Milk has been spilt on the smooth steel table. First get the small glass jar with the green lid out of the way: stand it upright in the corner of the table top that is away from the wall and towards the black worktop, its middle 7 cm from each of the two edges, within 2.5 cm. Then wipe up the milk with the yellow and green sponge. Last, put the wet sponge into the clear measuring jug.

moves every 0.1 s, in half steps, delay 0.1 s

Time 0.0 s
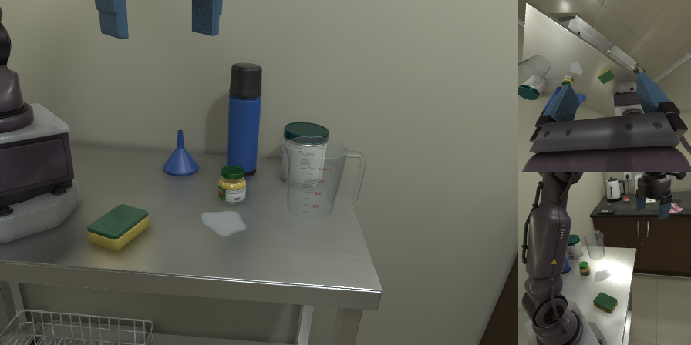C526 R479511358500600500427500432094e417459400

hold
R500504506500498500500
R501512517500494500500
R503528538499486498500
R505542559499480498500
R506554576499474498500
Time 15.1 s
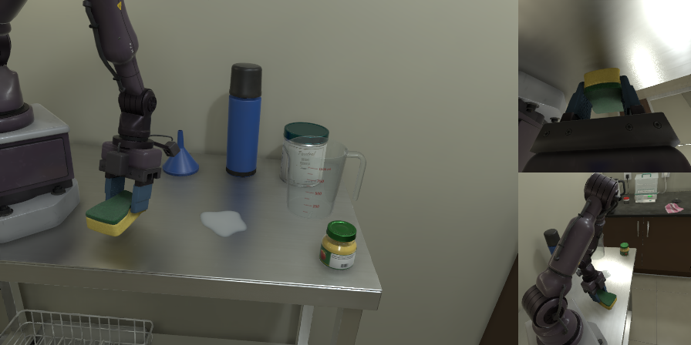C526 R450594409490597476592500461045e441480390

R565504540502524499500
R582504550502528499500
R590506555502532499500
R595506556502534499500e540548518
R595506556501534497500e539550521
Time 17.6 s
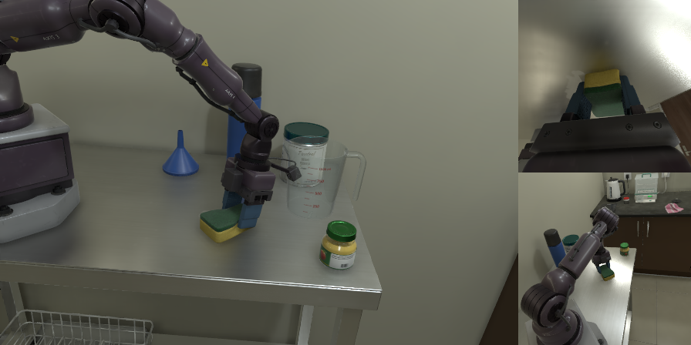C526 R499603417483598486561500421046e458507394

R465502545
R463502546
R462500544e501492513
R465494541
R477470527
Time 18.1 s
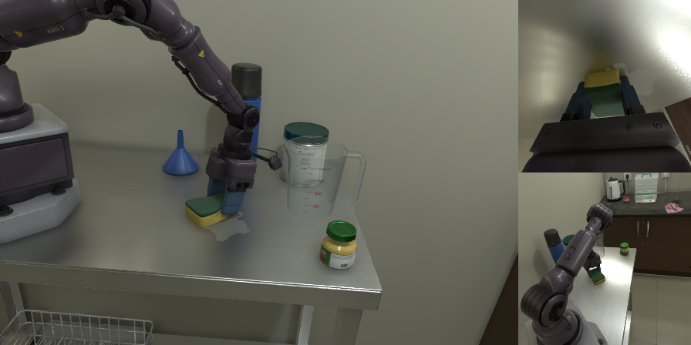C526 R490602428483597486561499421046e458503399

R490446513
R499446503
R500462500
R500482500
hold
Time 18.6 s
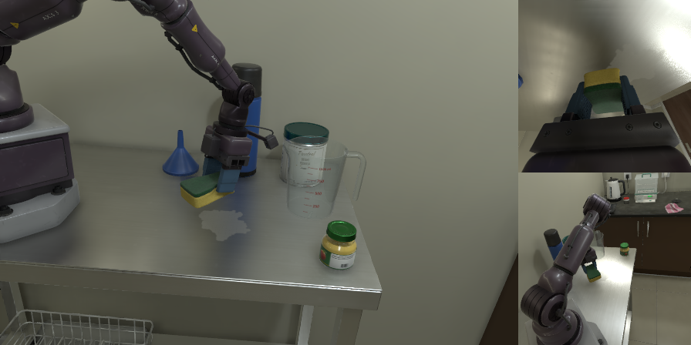C526 R488592431483598486561500421045e455495399

hold
R506492500501502497500
R513484501502504495500
R526468504505508487500
R537456506508510482500
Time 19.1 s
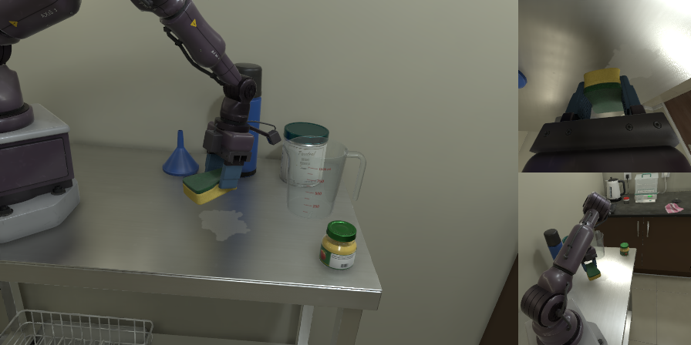C526 R491588431487598489559498419045e454493399

R548444506510514476500
R555436507513516473500
R557432507512518471500
R558432508512518471500e477470492
R557432507512516471500
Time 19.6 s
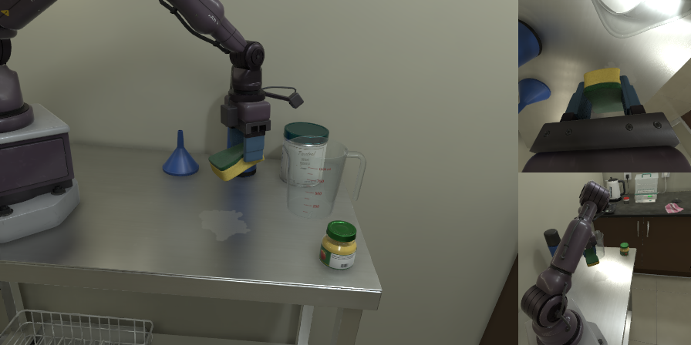C526 R504573433508600498547495412045e449485397

R557432507512516471500
R557432507512516471500
R555434507512518471500
R551444507512518471500
R548456506512516471500
